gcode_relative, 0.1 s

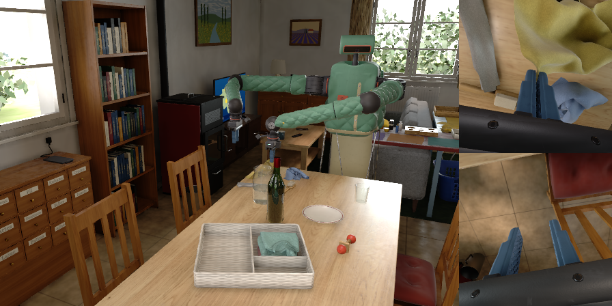R 632 -584 202, 0 0 -100, 100 7 0, 36. L 688 -331 128, 0 0 -100, -100 0 0, 2. Base. Camera 2655 320 811, -87 -40 -30, -42 91 0

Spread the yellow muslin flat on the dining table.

T1 G91 G1 X-4.2 Y2.4 Z1.0
T2 G91 G1 X-4.4 Y-0.7 Z15.5 A0.0 B0.0 C0.0 S0.0
